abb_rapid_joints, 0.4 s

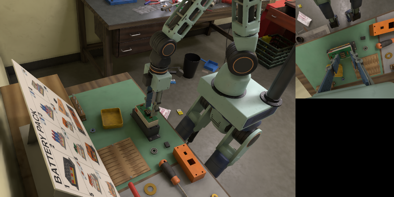R joints 39 12 28 133 -11 36 1, 364 -76 131, 2 -1 -100, 7 100 -1, 42. Torso joints 371. Base. Camera 790 469 795, -44 -60 -67, -85 51 11
MoveAbsJ [39.1,12.5,28.5,132.6,-10.5,35.8,1.0], vmax, fine, tool0;
g_MoveTo 41.5;
Set_torso [371.4];
Set_base [0.0,0.0,0.0];

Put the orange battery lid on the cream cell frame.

MoveAbsJ [24.1,11.4,26.1,136.5,-9.7,32.9,41.7], vmax, fine, tool0;
g_MoveTo 70.5;
Set_base [-0.2,0.1,0.0];
